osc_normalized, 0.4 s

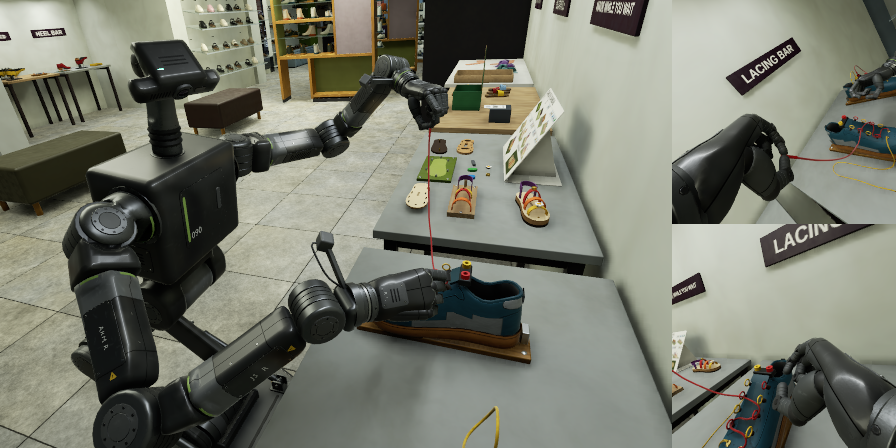R 610 -87 180, 24 82 -51, 91 -1 41, 5, tips 18 33 107, 18 62 108, 6 43 74, -10 40 66, -22 39 60. L 566 293 343, 36 -34 -87, -64 58 -50, 0, tips 18 -38 106, 20 -52 108, 6 -44 64, -10 -43 57, -22 -42 52. Base. Camera 668 -660 607, -31 82 -47, 94 32 -6

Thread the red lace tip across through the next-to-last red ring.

[0.000, 0.000, 0.000, 0.000, 0.000, 0.000, 0.90, 0.000, 0.000, 0.000, 0.000, 0.000, 0.000, 0.000, 0.000, 0.000, 0.000, 0.000, 0.000, 0.000, 0.000, 0.000, 0.131, -0.134, -0.559, 0.485, -0.243, -0.125, 1.00, 0.002, -0.003, -0.006, 0.000, 0.000, 0.000, 0.000, 0.000, 0.000, 0.000, 0.001, -0.006, 0.000, 0.000, 0.000, 0.000, 0.000, 0.000]
